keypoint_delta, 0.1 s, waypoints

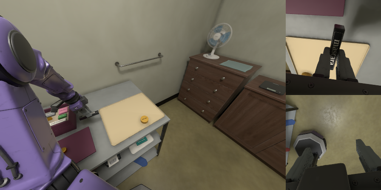R 606 293 127, 0 100 0, 92 0 -40, 94. L -324 450 364, 19 98 10, -45 0 89, 17. Base. Camera 596, 0 64 76, 100 0 0

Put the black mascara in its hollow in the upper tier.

R500499501 L380500471504500494496500502 B500500500
